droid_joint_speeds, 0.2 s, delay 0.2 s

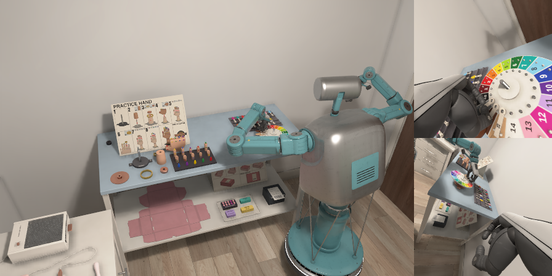R joints 14 79 42 125 112 -91 -10, 401 -351 166, 0 0 -100, 67 74 0, 8, tips 17 31 106, 18 63 108, 6 43 74. L joints 90 58 -64 123 82 -68 8, 507 162 55, 2 2 -100, -57 82 0, 0, tips 17 -35 106, 19 -54 108, 7 -44 68. Torso joints 131. Base. Camera -874 1219 1221, 73 -36 -58, -45 -89 -2

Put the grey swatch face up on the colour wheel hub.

[0.00, 0.00, 0.00, 0.00, 0.00, 0.00, 0.00, 0.92, 0.000, 0.000, 0.000, 0.000, 0.000, 0.000, 0.000, 0.000, 0.000, 0.01, 0.00, 0.01, 0.00, 0.01, -0.01, 0.00, 1.00, 0.000, 0.013, 0.002, 0.000, -0.010, 0.000, 0.000, 0.000, 0.000, 0.000, 0.000, 0.000, 0.00]
